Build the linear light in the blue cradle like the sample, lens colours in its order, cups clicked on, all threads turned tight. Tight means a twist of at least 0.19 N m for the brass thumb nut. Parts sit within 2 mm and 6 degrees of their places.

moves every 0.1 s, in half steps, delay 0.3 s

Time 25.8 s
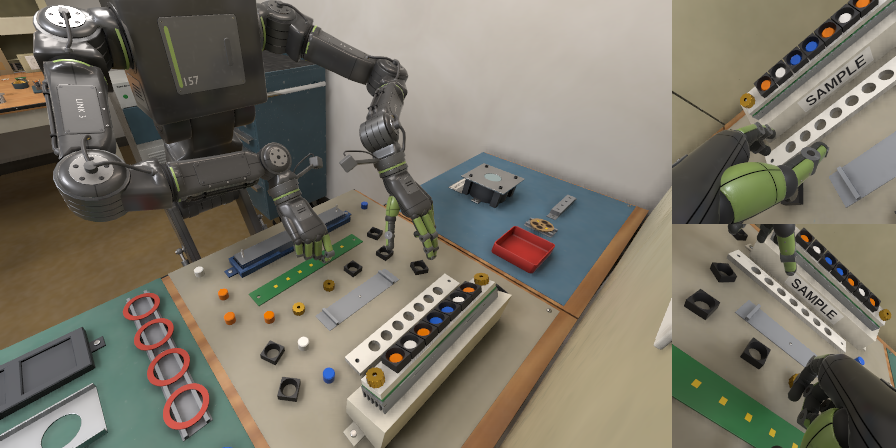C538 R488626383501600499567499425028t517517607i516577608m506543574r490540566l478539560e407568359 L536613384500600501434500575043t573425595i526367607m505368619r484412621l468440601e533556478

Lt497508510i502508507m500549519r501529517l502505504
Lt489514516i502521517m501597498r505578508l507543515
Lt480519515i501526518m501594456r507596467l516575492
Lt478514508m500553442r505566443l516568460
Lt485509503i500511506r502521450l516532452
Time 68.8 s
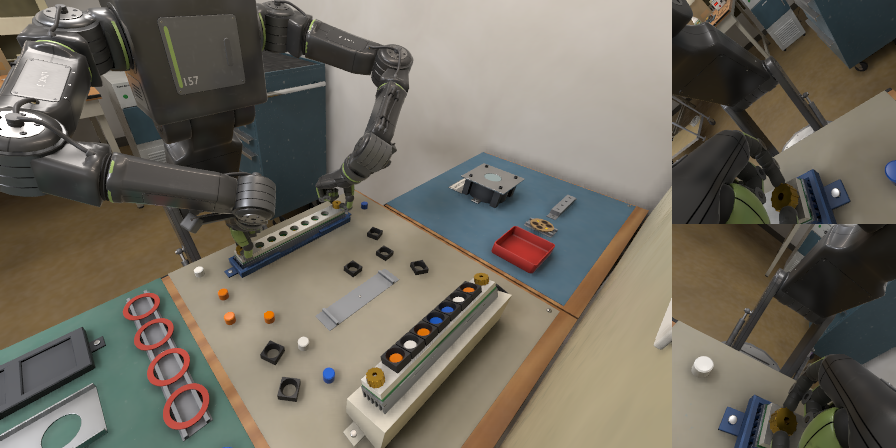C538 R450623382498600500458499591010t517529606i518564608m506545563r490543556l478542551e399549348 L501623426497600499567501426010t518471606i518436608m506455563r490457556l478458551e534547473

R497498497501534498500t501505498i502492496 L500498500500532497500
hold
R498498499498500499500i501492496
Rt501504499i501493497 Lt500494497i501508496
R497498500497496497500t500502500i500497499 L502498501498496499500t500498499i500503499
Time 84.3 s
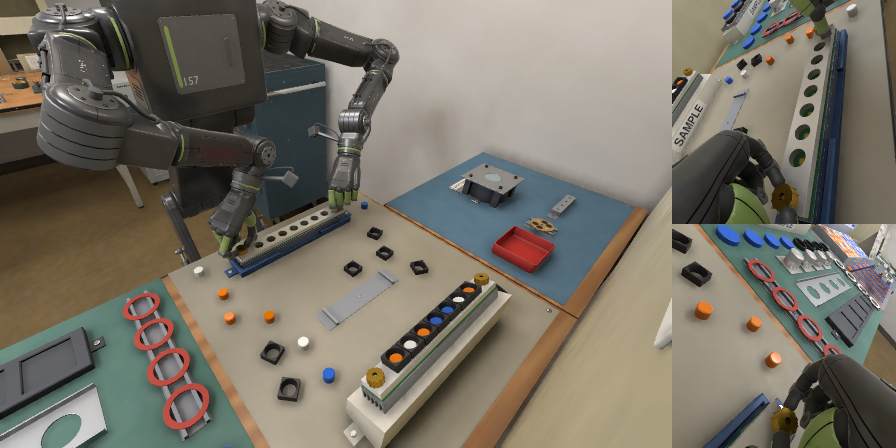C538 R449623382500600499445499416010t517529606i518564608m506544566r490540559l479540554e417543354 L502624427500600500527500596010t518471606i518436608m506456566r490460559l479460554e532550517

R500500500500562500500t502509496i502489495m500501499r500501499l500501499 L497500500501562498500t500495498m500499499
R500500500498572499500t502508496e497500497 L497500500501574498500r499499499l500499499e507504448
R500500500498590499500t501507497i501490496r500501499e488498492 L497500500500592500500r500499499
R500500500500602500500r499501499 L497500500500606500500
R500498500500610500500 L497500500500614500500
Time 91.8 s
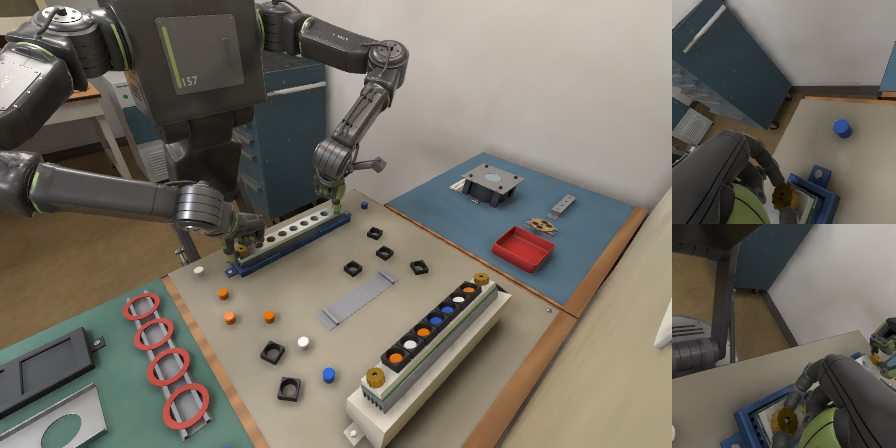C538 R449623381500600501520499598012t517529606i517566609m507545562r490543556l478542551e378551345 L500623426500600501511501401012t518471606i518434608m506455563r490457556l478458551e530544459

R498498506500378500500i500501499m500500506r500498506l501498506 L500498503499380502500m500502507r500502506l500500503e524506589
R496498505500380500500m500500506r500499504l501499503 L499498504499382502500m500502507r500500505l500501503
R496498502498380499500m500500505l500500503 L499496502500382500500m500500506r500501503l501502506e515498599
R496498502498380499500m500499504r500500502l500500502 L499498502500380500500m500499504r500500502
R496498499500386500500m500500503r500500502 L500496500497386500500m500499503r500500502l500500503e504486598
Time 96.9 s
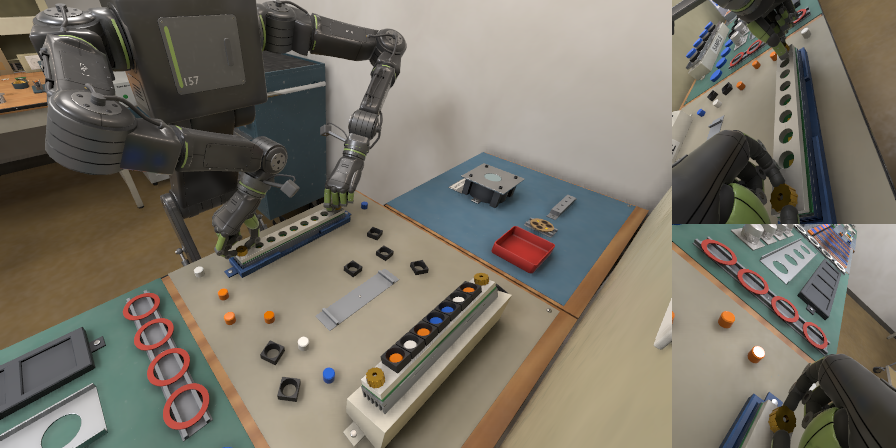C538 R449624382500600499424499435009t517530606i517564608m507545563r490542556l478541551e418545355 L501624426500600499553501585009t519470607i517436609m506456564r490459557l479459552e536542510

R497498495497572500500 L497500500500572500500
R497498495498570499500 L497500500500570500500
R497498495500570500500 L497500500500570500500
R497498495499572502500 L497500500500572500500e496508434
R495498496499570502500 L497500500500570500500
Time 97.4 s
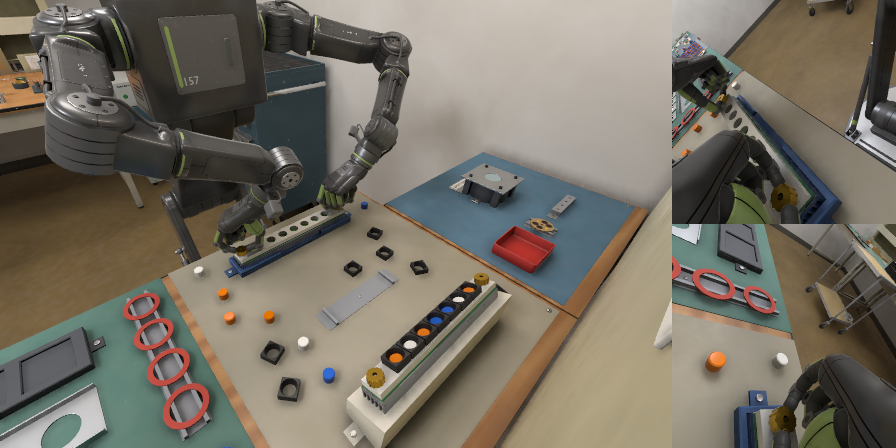C538 R449624382499600499400499493009t516530607i517564608m507545562r490542556l478542551e417546354 L501624426500600499593501536009t520470607i517436609m506455563r490458556l478459551e537544498

R495498496498572499500 L497500500501570498500
R495498496498572499500 L497500500501570498500e489502433
R495498496500570500500 L499500502501572498500t498476486r500499499
R495498496500558500500 L499500502501560498500
R495498496500540500500e465510492 L499500502501540498500
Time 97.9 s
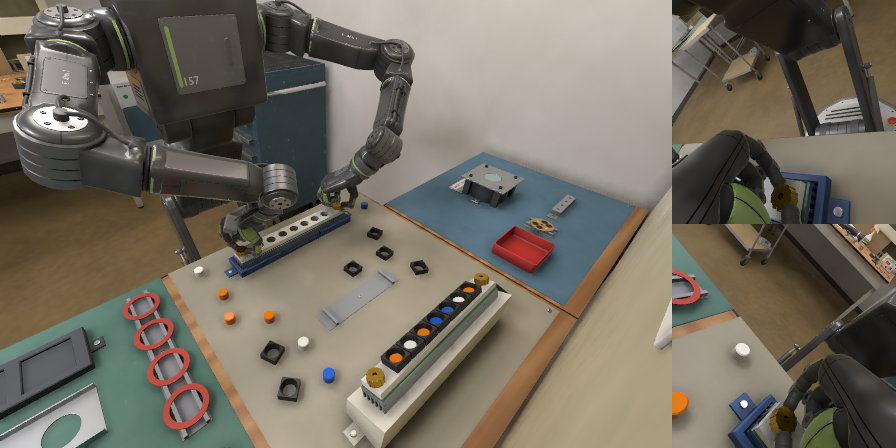C538 R450624382499600499416499554009t514530607i518564608m507545562r490542556l478542551e408549351 L501623426498600499596501473009t521470607i517436609m506455563r490458556l478459551e536546483

R495498496500528500500 L499500502501530498500
R494498498500526500500 L499500502501526498500
R499498502500496500500t509524485 L499498502500494500500
hold
hold
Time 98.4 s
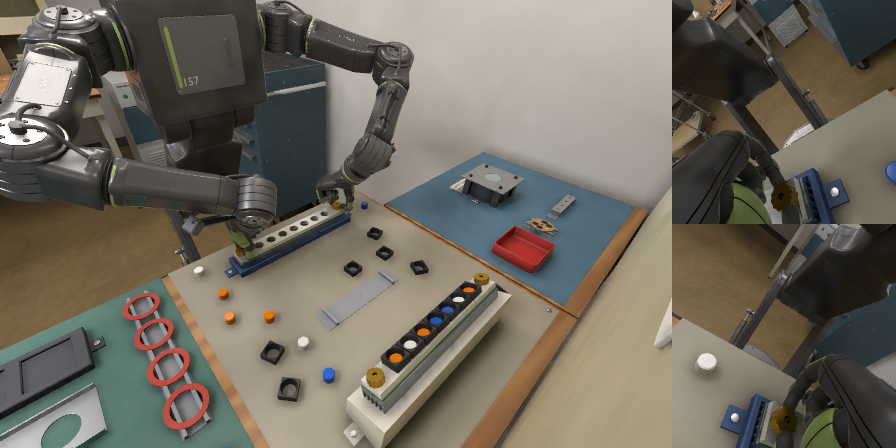C538 R450624382498600500448499586009t513531607i518564608m507545562r490542556l478542551e398551348 L501623426498600499575501434009t521470607i517436609m506455563r490457556l478459551e534546472

hold
hold
R494498498500512497500 L497498500500502500500t498482491i504519488
R493498496500526494500 L497498500500504500500t499495498i501506498
R495498496498544496500 Lt500501500i500499500
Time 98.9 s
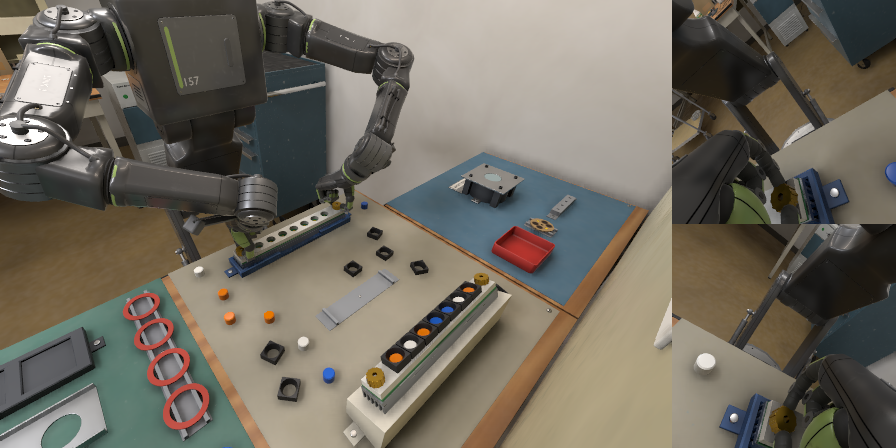C538 R450624382498600500447499585009t515531607i518565608m507545562r490542556l478542551e399551348 L501623426498600499577501436009t520470607i517436609m506455563r490457556l478459551e534546473

R495498496498558499500 Lt499504501i499497500
R495496496500552500500 L498494499t499506500i499494499m500500501r500500501
R495496496500536500500 L498492499t498508501i499493499m500501505r500503503l500501504
R495498496500528500500 L497490500t498504499i499496499m500500506r500502506l500501503
R497498500500498500500 L497498500t498501499i500499500m500500506r500501504l501502506
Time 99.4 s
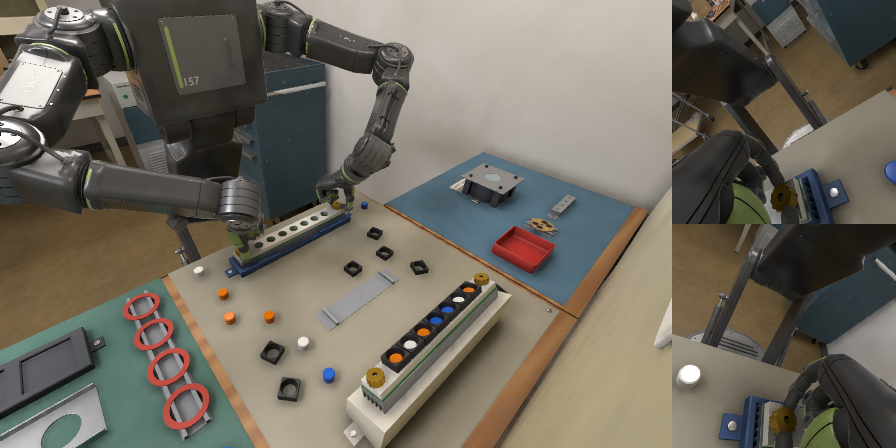C538 R450624382500600499473501596009t514531607i518565608m507545562r490542556l478542551e391551346 L501623426498600499576501435012t520472607i517434609m506455563r490457556l478459551e534546473

Li500501500m500500506r500500503l501501504
Lr500500502l501501504
R497498500 L499498502r500500502
Rt509525485 Lm500500501r500500502
Rt509523487i504479486 Lm500500501r500500502l500500501
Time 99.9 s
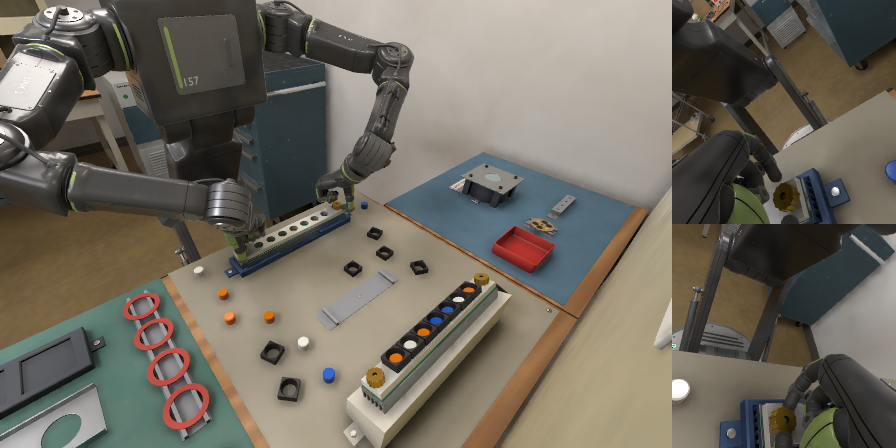C538 R450624382500600500484500599009t514531607i518565608m507545562r490542556l478542551e388552346 L501623426498600499576501435020t517477607i517429608m506456571r490460561l479461557e534546473

R497498500500504500500t504511495i501489495 Lr500500502
Rt500499500i500500501 L499498502500502500500r500500502
Rt500497500i500503500
R497498500t500495500i500505500
R497490500t501493500i499506499m500499504r500498502l500499501 L499490502
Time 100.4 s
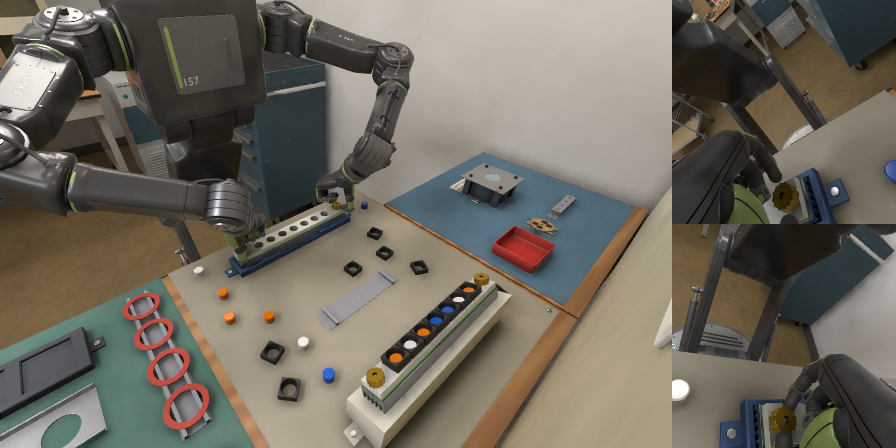C538 R450624382500600500485500599009t514531607i518564608m507545562r490542556l478542551e388552346 L501623426498600499576501434019t517477607i517429608m506456574r490460565l478461560e534546473

R499480502t502495500i499504499m500499506r500498506l501498505 L499480502
R499474502i499501499m500500506l500499504 L499474502
R499474502t502500500m500500506l501499506 L499472502
R500480503m500500505r500500502 L499480502
R500490503m500499504r500500502l501499504 L499490502
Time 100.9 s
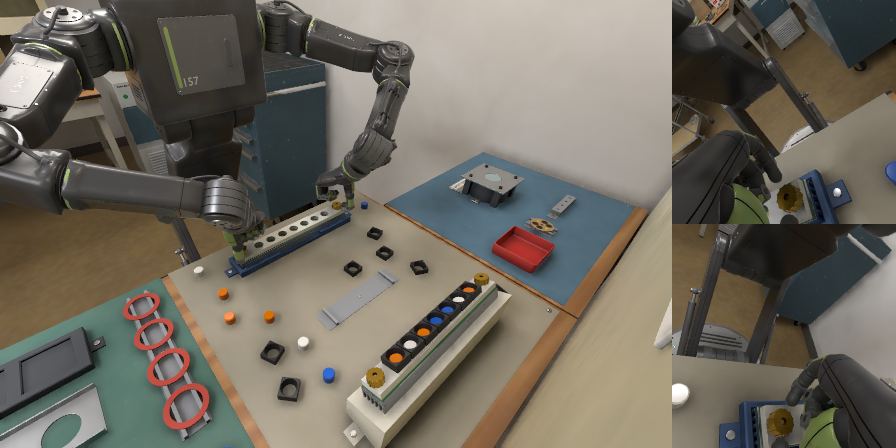C538 R449621381500600500486500599020t515523607i517571608m507544567r490540560l479540554e387551346 L501620426498600499575501434019t517477607i517429608m506456574r490460566l479461560e535545473

Rr500500502l500500502
R499498502r500500502
Rr500500502
Rm500500501
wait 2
R500498503
hold
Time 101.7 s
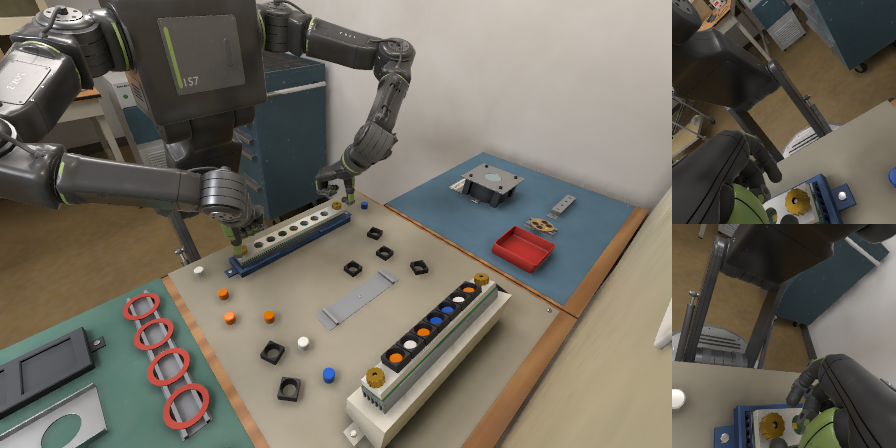C538 R450618382500600500486500599018t517523607i517571607m507543574r490540566l479539559e387549345 L501617426498600499575501434019t517477607i517429608m506456574r490460566l479461560e535544474

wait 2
Ri500500501
Rt501497505i500505508m499500506
Rt501486514i501517516m498505525
Rt501474516i503528515m498529544
Rt499470510i504526507m502553541
Rt498480503i504512501m502557524
Rt498491499i503505499m500537506
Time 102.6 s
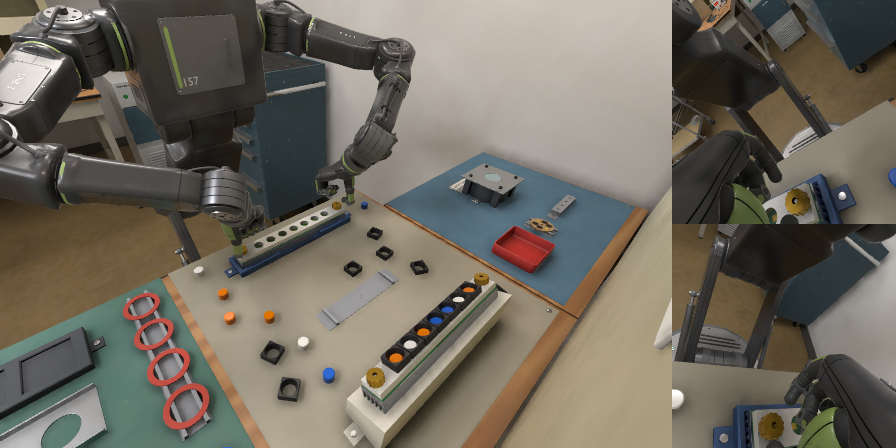C538 R450618382500600500486500599027t518519613i517578618m504543584r490540566l479539560e387549345 L501617426498600499575501434019t517477607i517429608m506456574r490460566l479461560e535544474

Rt498497499i503502500m500516500
hold
hold
Rt500499500 Lt500500501i500499502m500500501
Lt501505508i500492510m499500511
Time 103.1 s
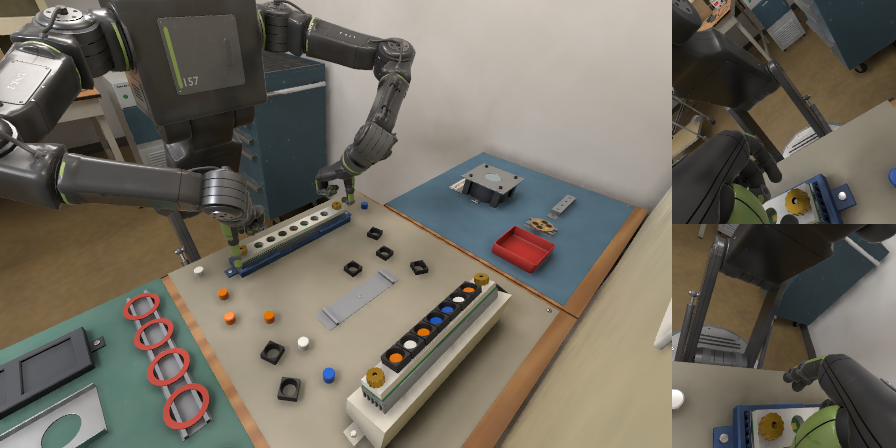C538 R450618382500600500486500599096t516489623i523606624m506605626r490540566l479539559e387549345 L501617426498600499575501434019t517477607i517429608m506456574r490460566l479461560e535544474

Lt501517516i501479516m498486534
Lt501528515i505471513m499463546
Lt499528507i506479505m501443536
Lt498517501i506492500m502452516
Lt498508499i503496499m501472502
hold
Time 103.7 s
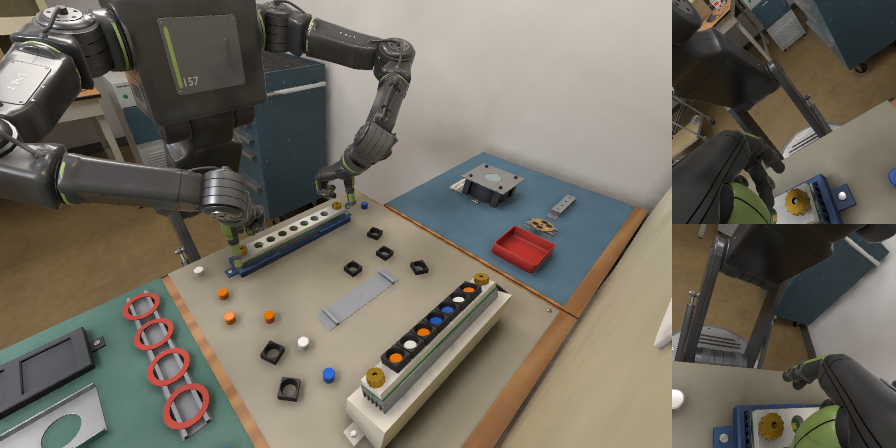C538 R450618382500600500486500599096t515488623i524606624m506606626r490540566l479539559e387549345 L501617426498600499575501434054t518494622i518406625m505443610r490460566l479461560e535544474

hold
hold
hold
R496488499500488500500t500514501i500485501m500488499 L502488504500490500500t500484501i500512501m500512500
R495478493500470500500m500488499 L508478509500474500500
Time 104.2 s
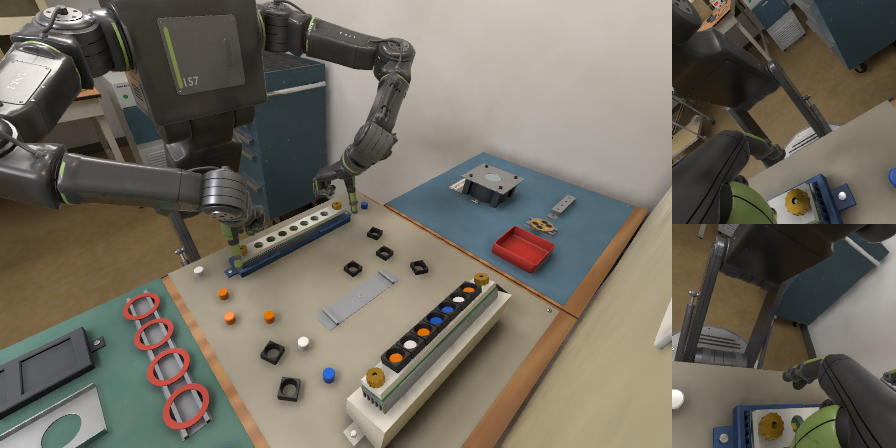C538 R450618382500600500486500599096t515488623i524606624m506606626r490540566l479539560e387549345 L501617426498600499575501434096t516512623i523395624m506394625r490460566l479461560e535544474

R495476488498440499500t500513501i500487500m500488500 L517476514500446500500t499487500i500512500m500512500e515484557
R494478482500414500500i500489500m500487501 L523482519500422500500t499488500i500510500m500512500e516486584
R494484479500402500500i500487500m500487500 L526488522500410500500t500486500i500512500m500512500e511490598
R492490478500400500500t500502498i500488500m500488500 L525492523499408502500t500486500i500511500m500512500e503494602
R492494478500398500500t500509499i500488500m500488500e556474514 L522494521499406502500t500489500i500511500m501512500e497488602
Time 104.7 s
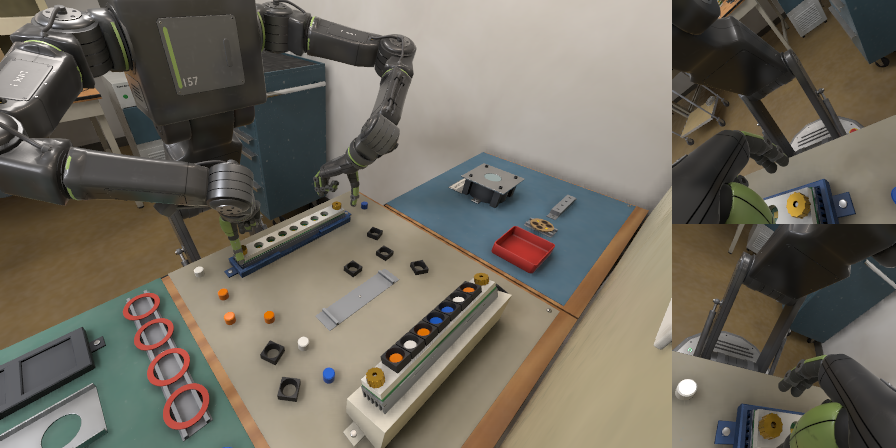C538 R449615380501600499463501593076t515501626i524591625m506594625r490540566l479539560e391547345 L503614427499600499587501451075t515496624i523407625m506406625r490460566l479461560e537542481

R491494479499398502500t500511500i500488500m500488500e558452512 L520496520502406501500t500491500i500512500m501512500
R490496478499400502500t500512500i500495500m500489500e549436510 L520498517502406501500t500492500i500512500m500512500
R491496477500400500500t500511500i500496500m500495500e536448510 L518498515500406500500t501491498i500505499m500505499r500500499l500500499
R491498479500406500500t500511500i500498500m500496500 L517498514500412500500t500498500i500504500m500504500r500500501l501500500
R491498482500410500500t500503499i499497499m500497499 L515500513500416500500t501490497i500507498m500506498r500500499l500500499
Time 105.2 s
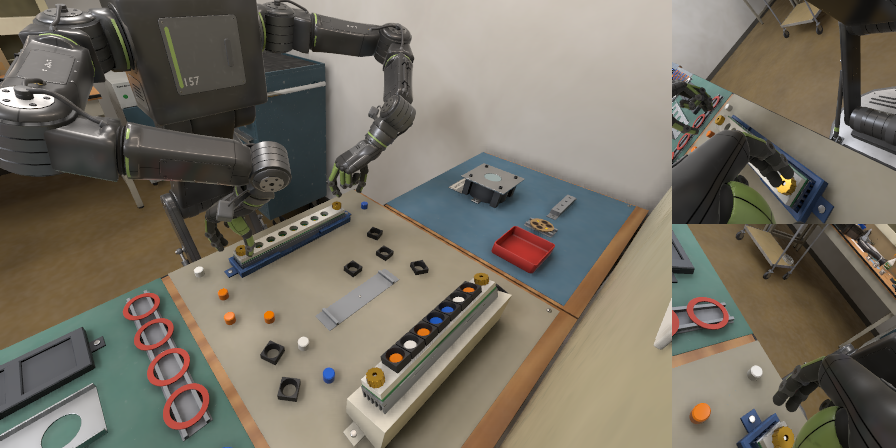C538 R448612374501600500403501526046t515511624i524571625m506574625r490540566l479539560e407540348 L510612433499600499594501535038t515478624i523426626m507425625r490460566l479461560e537538508

R493500484500418500500t500501500i500499500m500499500 L512502513500424500500t500503501i501500500m500500501r499500500l501500500
R494500485500428500500t500506499i500497499m500497499 L511502512499432502500t500494499i500503499m500503499r500500499e478506544
R493500486500432500500t502523494i499490497m500490496r500500498l500500498 L512504510500434500500t499505502i500497501m500498501r500500501l500500501e480516536
R495500488500434500500t500503500i500501500m500501500r500500501l501500500 L512506510500436500500i500499501e484516525
R495502488500432500500r500500501l500500501e475488489 L512508510500436500500e487518518
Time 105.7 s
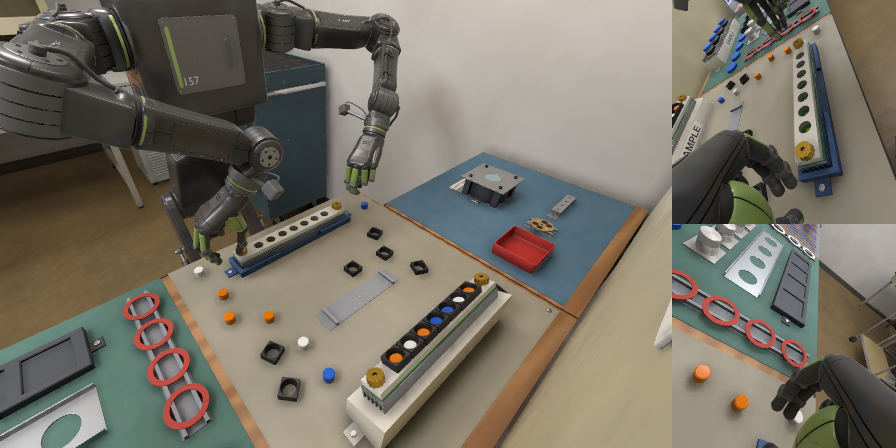C538 R446612369501600500418501443029t515522624i523566625m506566625r490540566l479539560e411530349 L515613437501600499540500592018t516468623i524436624m506435624r490460565l479461559e531535527

R493502486500432500500l500500501 L512510510500434500500t500502500e491522508
R492506485500422500500m500502501 L511516509500426500500e493536499
R491508482501408498500e429490479 L512524508500416500500
R491512482503402500500e387524473 L510528506500430500500
R493516484501400498500 L506526502498456499500
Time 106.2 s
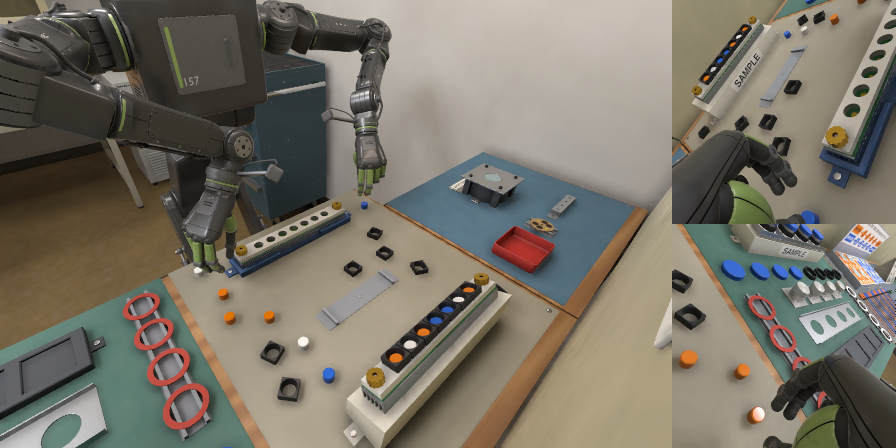C538 R445613365500600500469500405024t515528624i524567625m506567625r490540566l479539560e405526347 L519616440501600500480500598025t515473625i524433626m506433625r490460566l478461560e527539534

R493520486500400497500e352552493 L500516503501478498500e501518493
R493522489500402497500e343568506 L497506503e500512494
R490524487498424499500e388550515 L497500500
R496524492498450499500e443528512
R500516494500476497500e472518508
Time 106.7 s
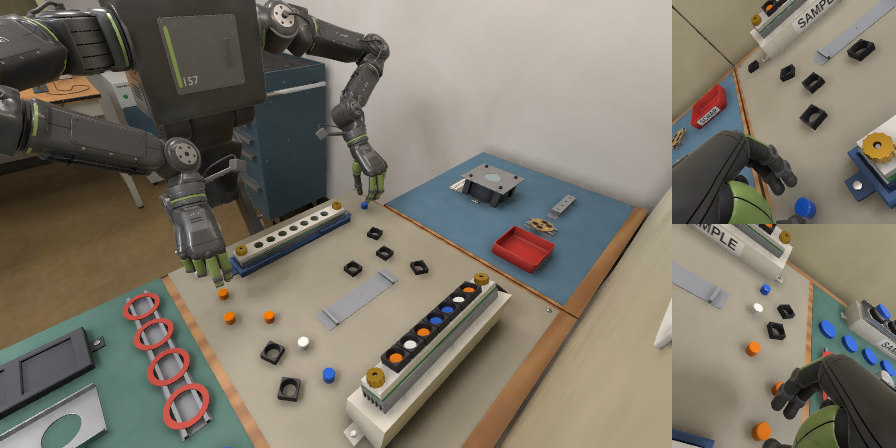C538 R445617361499600501556501417025t515527624i524567625m506567625r490540566l479539560e377530342 L522622442501600500434501575025t515473624i524433626m506433625r490460566l478461560e527549530

Re492506504
hold
hold
R497510503
R499522502501500498500e496526505
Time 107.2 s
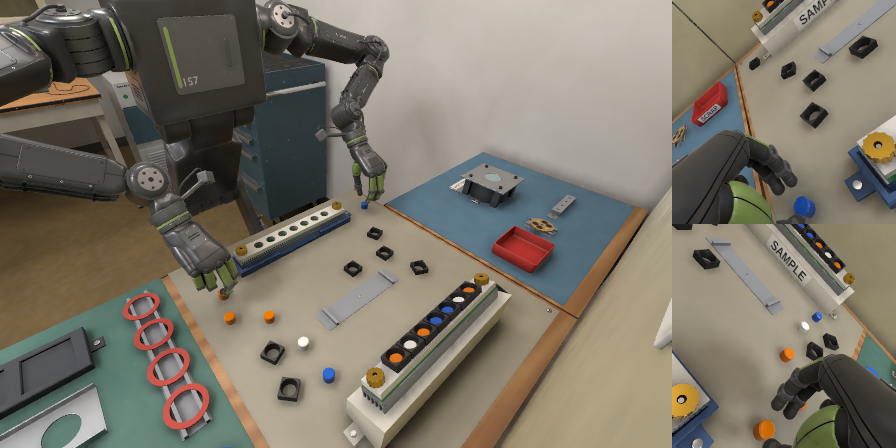C538 R444622359500600500584500446025t515527624i524567625m506567625r490540566l479539560e361537344 L521623442501600500434500575025t515473624i524433626m506433625r490460566l478461560e527550530

R500528500e495534506
R498524499498500499500t500506500i500495500m500494500e495530506
R500516500t500502500i500498500m500499500e496522505
Rt500506499i500498500m500497499r500500499l500500499e495512503
Rt500503500i500496500m500495500r499500500l501500500
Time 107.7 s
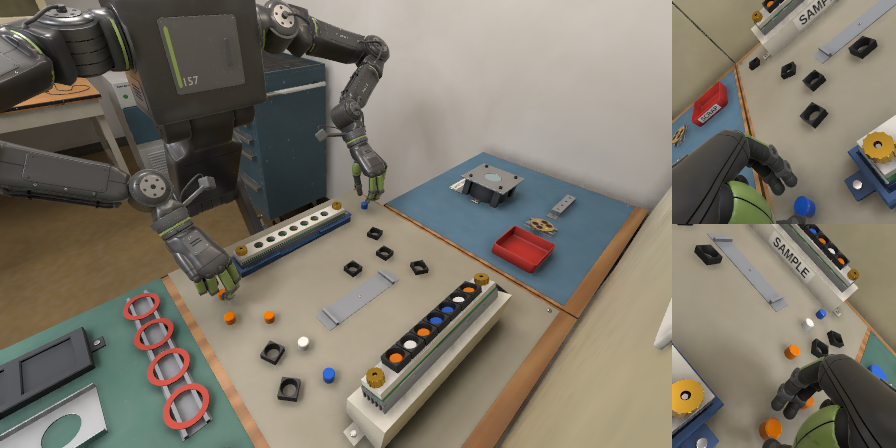C538 R444626359500600500584500446025t515527624i524567625m506567625r490540566l479539560e360541345 L521623442501600500434500575025t515473624i524433626m506433625r490460566l478461560e527550530

R499496502m500495500r499500500
R499482502t500497500i500496500m500501500
R497464503t500498500i500495500
R501440508500506500500t500505499i500499500m500497499r501500500
R507426519500514500500t501511498i499498499m500493499r501500497l500500497
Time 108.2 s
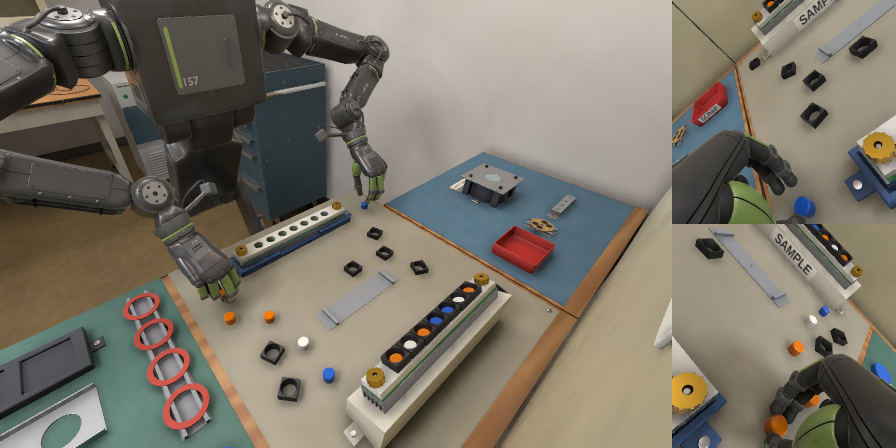C538 R444628359501600500584499446015t515531624i524562625m506561626r490540566l479539559e360544345 L521622442501600500434500575025t515473624i524433626m506433625r490460566l478461560e527550530

R519434542500518500500t501508499i499499499m500495499
R528452566500522500500t501507498i499496498m500496498r500500497
R535474579500524500500t501508498m499495498r500500497l501500498
R538492585500522500500t500509497i499495498l501501498e618536500
R537506583500520500500t501511497m500494498r500500497l501501498
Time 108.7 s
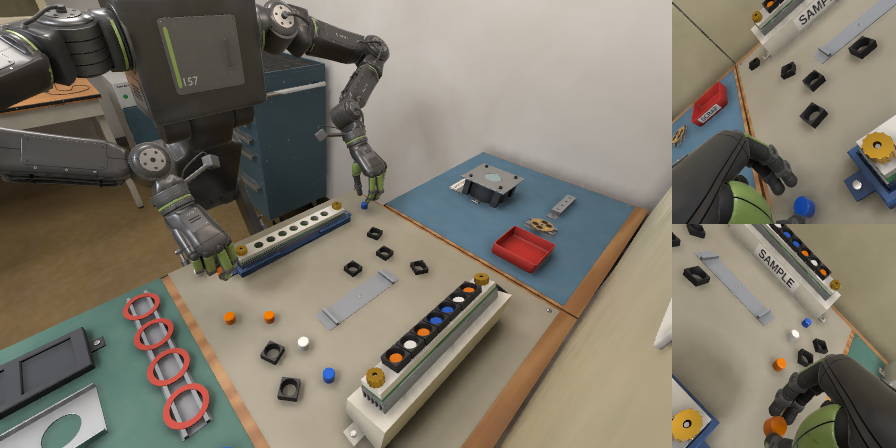C538 R446614363501600500579499439013t515532624i524560625m507561625r490540564l479539557e361540344 L521622442501600500434500575025t515473624i524433626m506433625r490460566l478461560e527550530

R532516577500518500500t501512496i499494498r500500497l500500498
R520524554t501513496l500500498
R510528529t500510497i499495499r500501497l500500498
R501518508t500508498i499496499m499495498l500501498
R497506500500500500500
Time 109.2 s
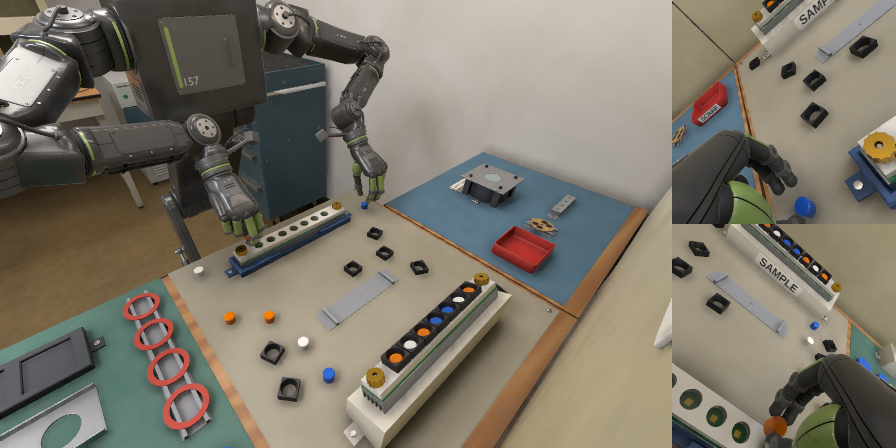C538 R455612385501600500566499425013t515532624i524560625m506560625r491540560l479540554e389550346 L522623442501600500434500575025t515473624i524433626m506433625r490460566l478461560e527550530

Rr499501499l500501499
hold
L499500502
R497502500r500502499 L497510500
R496508499 L497522500
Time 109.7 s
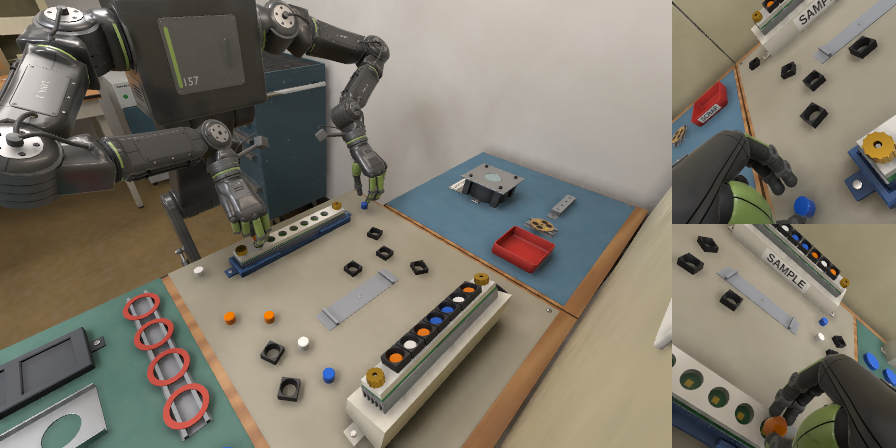C538 R457617389501600500565499424013t515532624i523560625m506560625r490541557l479541551e394554348 L521622442501600500434500575025t515473624i524433626m506433625r490460566l478461560e527550530

R497514497 L498526499
R498512499t500506498i500497499m500496498 L498526499t500494500i500506500m500506500
R497508500t500502500i500499500m500499500 L497516500m500510500
Rt500499500i500501500m500501500r500499500 L497506500i500506500m500505500
Rt500497500i500504500m500503500 Lt500495500i500505500m500505500
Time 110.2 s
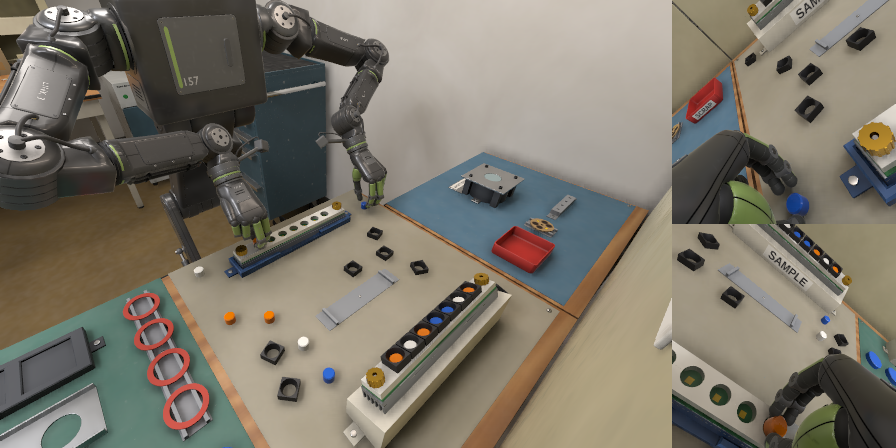C538 R457619388501600500565499424013t515532624i523560625m506560625r490543556l478541551e393555348 L522627441501600500434500575025t515473624i524434626m506433625r490460566l478461560e526552529

Rt500496500i500505500m500505500 L496496502t501496499i499502499m500502499r500500499l501500499
L494480500t501491497i499504498m500504498r500500497l501500498
R498496499t500499500 L493462496t501489496i499505498m499505497l501500497
R501484493i500503501 L480438483t501490497m499504498r500500497
R508472481i500502500m500502500r500500502l500499501 L462426471t501490497i499506498m500505498r500500497l501500497
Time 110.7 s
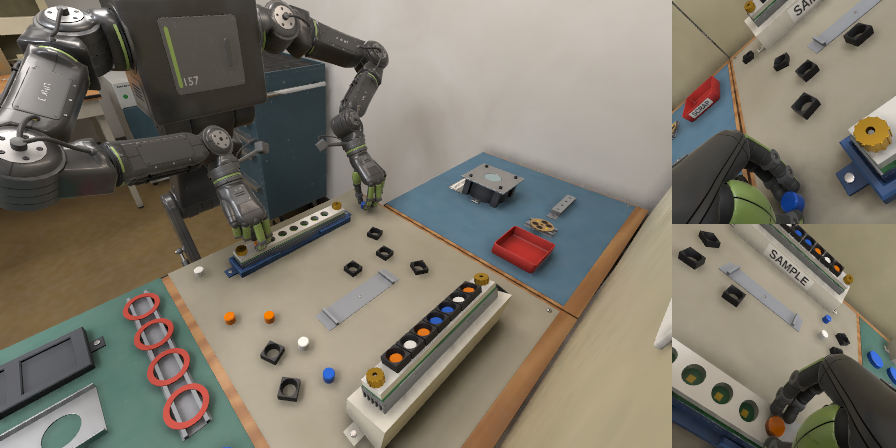C538 R457620388501600500565499424020t515528624i524563625m506563625r490542556l478541551e393555348 L521629442501600500434500575014t515469625i524440626m507440626r490460566l479461559e526553529

R522472456r500499504l500499503 L441436458r500500497
R533480433t500499500i500501500r500497504l500499503 L429456448r500500497l500500498e511550425
R538488417r500499506l501499506 L421474441t501489497i499506498m500506498r500500497l500500498e505564405
R541494414 L421488438e494570395
R542496413 L418496439t501490497m499505498r500499497l500499498e482572391
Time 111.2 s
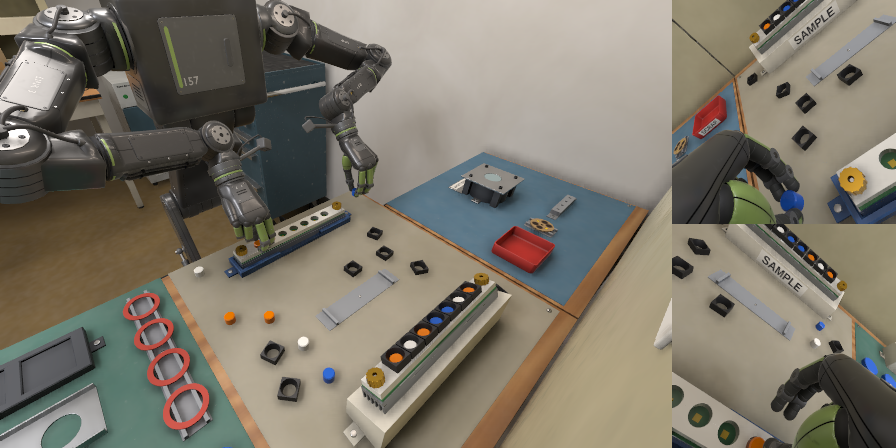C538 R461615382501600500565499424024t515527624i524566625m506567625r490541559l478540553e392551347 L512614434501600500434501575012t515468624i524440625m507440625r490460561l479461555e528554524

R543496416r500500502l500500502 L418500439500500500500e472566390
R543496416r500500502 L418508442e464560394
R543498416 L425516447r500499499l500499499e458550407
R543498416r500500501 L444522461
R543498418 L468524479
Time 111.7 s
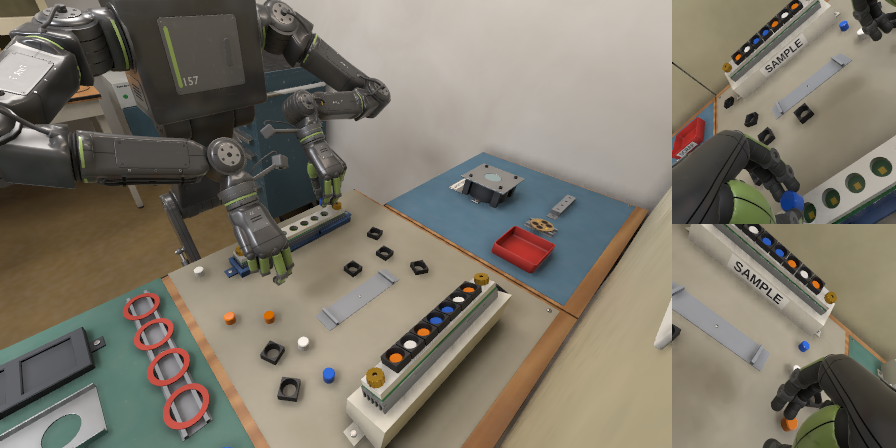C538 R473614358501600500565500424025t515527624i524567625m506567625r490541565l479539559e389544344 L491612417501600500434500575012t515468624i524440625m506441625r490459557l479460552e526573496

R540510424 L485516493r499499499l500499499
R536524433 L497504500
R522534458
R510534482
R501522496
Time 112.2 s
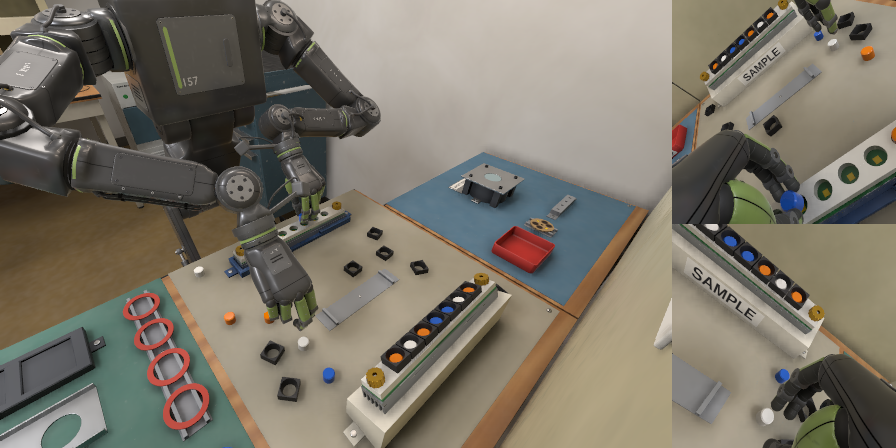C538 R485616336501600500565500424025t515527624i524567625m506567625r490540566l479539559e394543345 L481617409501600501434500575012t515468624i524440625m506441625r490458556l478458551e518581482

hold
hold
hold
L500506500
L500512500
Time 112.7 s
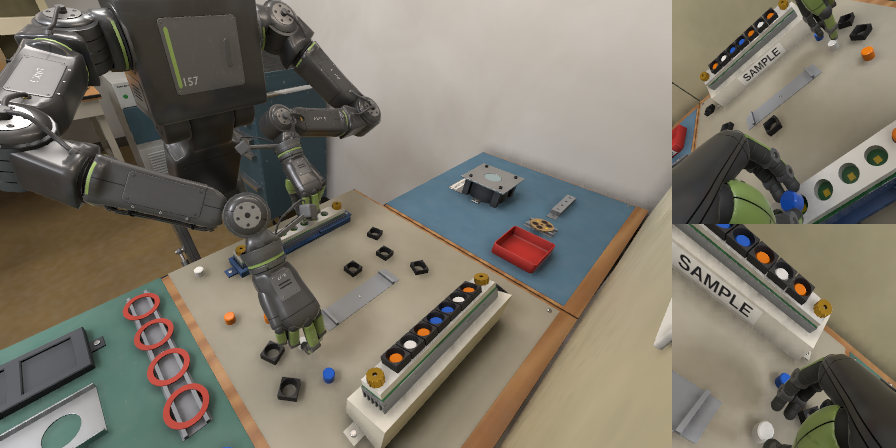C538 R487622331501600500565500424025t515527624i524567625m506567625r490540566l479539559e398546347 L481617409501600500434500575012t515468624i524440625m506441625r490458556l478458551e518581482

L500512503
R499500502 L500512503t500492498i499504499m500503499r500499500
R499510502 L499508502t500497500i500501500m500501500
R499520504 Lt500501500i500499500m500499500r500501500
R499526504 L499502502t500503500i500497500m500497500r500501500
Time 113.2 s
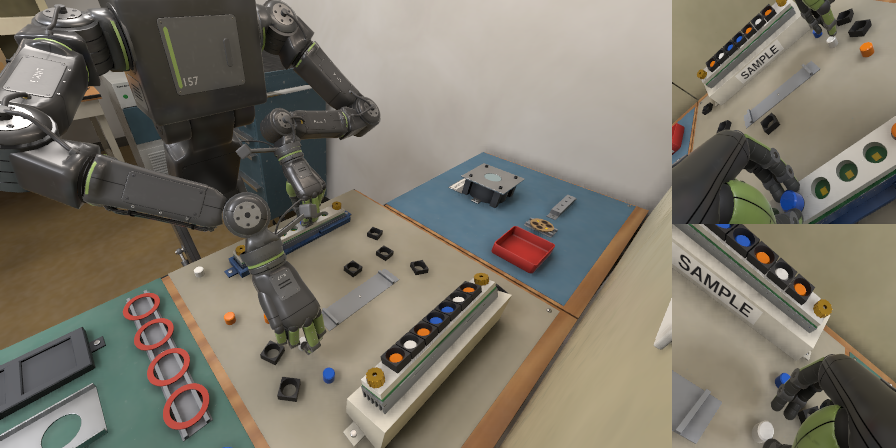C538 R487622331501600500565499424025t515527624i524567625m506567625r490540566l479539559e398546347 L481620409501600500434500575012t515468624i524440625m506441625r490458556l478458551e518582483

R499524502t500506500i500494500m500495500 Lt500504500i500494500m500495500
R500516500t501502500i500499500m500499500 Lm500495500
R500506503t501507499i500497499m500497499r500500499l500500499 L502496501
Rt500504500i500495500m500495500r499500500l500499500 L510486501i501496501m500497501
R499496504i500496500m500496500 L525474498i500497500m500497500r500500501l500500501
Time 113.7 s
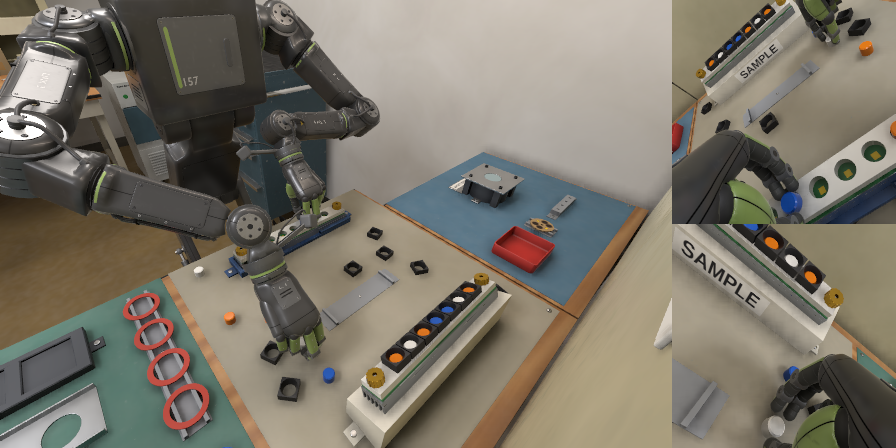C538 R487628331501600500565499424020t515529624i524564626m506564625r490540566l479539559e399549348 L481620409501600500434500575019t514472625i524438625m506438625r490458556l478458551e517582483

R498486514t500497500i500501500m500496500r500500501l500500501 L556474495i500499500m500498500r500501502l500502504
R498476533t501504498i499499499m500500499l501500500 L585480493500502500500r500501506l501503504e543452536
R501474561t501511497i499496499m500498499r500500497l501501498 L600484490500510500500l501501504
R501476585 L603484490500520500500i499500500l501500502
R501480598t500508498m500497499l501500497 L604484491500528500500r500500502l500500502
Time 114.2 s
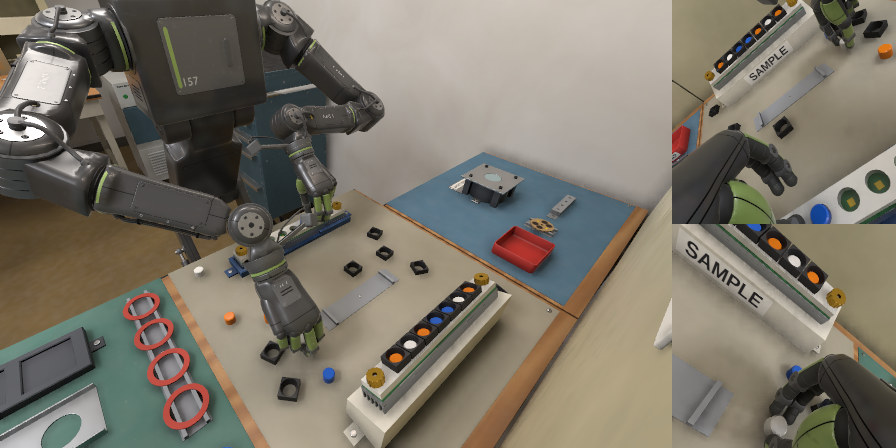C538 R487627334501600500565499424016t515531624i524562625m506561625r490540566l478539560e399549348 L490616408501600501434500575025t514473625i524433625m506433625r490459558l478460553e521579485

R500482602t501508498i499494498m500495498r500500497l501500497 L603484490499532502500r500500502
R500484602t501509498i499493498 L601484489497532500500r500500502l500500502
R500484599t501511497i499492498m500494498r500500497l500500498 L601482489498530499500r500500502
R499484601t501512496r500500497l500500498 L601482489498520499500r500500502l501500502
R500484602502500501500t502514496i499492498m500494498l500500498 L596486489498510499500r500500502
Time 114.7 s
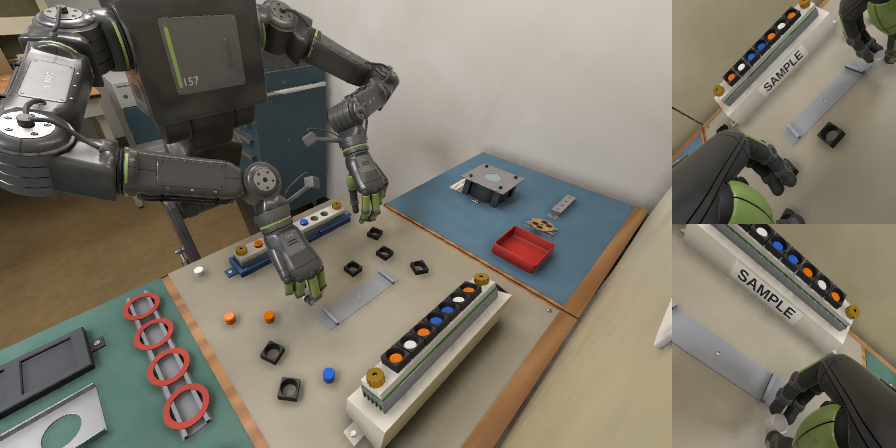C538 R487622357501600500565499424013t515534624i524562625m506561625r490540562l479539556e401549348 L518612406500600501453499588025t514473625i523433625m506433625r490460563l478461557e531563499

R499484601r500501497l500501498 L566500493
R499484601l500501498 L537512497
R499484601 L511512499
R499484601
R498486598i498492497r500501499l500501499 L497498500
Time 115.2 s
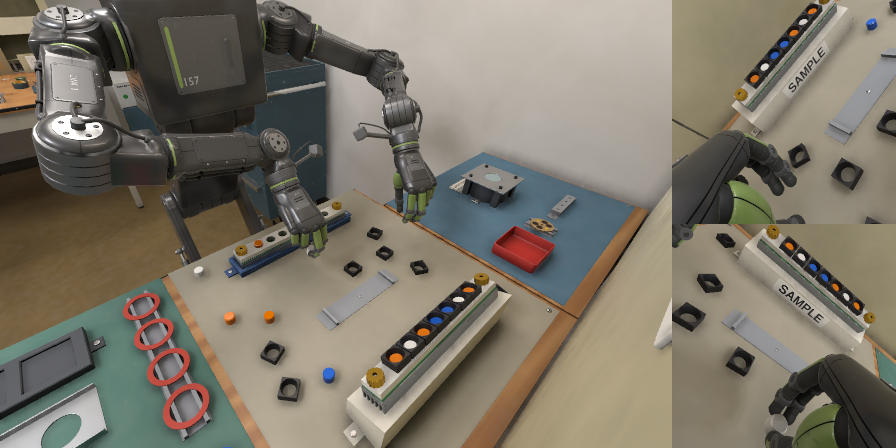C538 R487618385501600500565500424012t515534624i524561626m506561625r490541558l479540552e412552354 L541611403500600500465500594025t514473625i523433625m506433625r490459566l479461559e534555503

R499490594
R499502570
R498510546r499502499
R498508521 L496498499
hold
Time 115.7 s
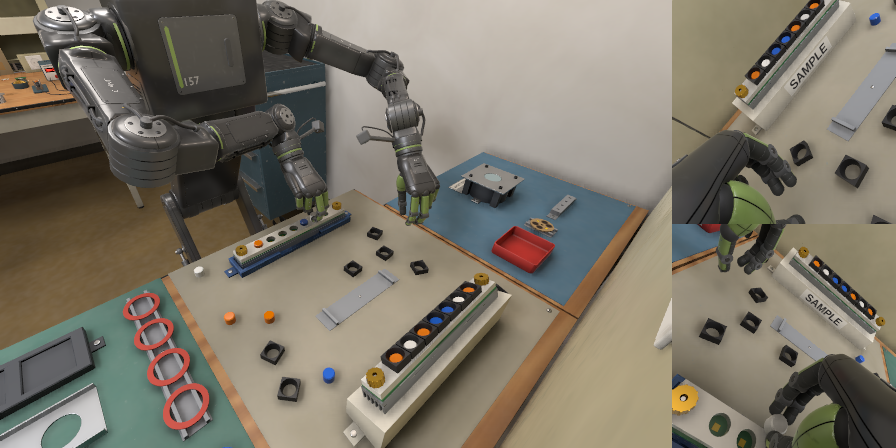C538 R487615411501600500565500424012t515534624i524561625m506561625r490542556l478541551e426556365 L543612403500600500465500594025t514473625i523433625m506433625r490459566l479461559e534556502

hold
hold
hold
hold
R497504500
R496510502
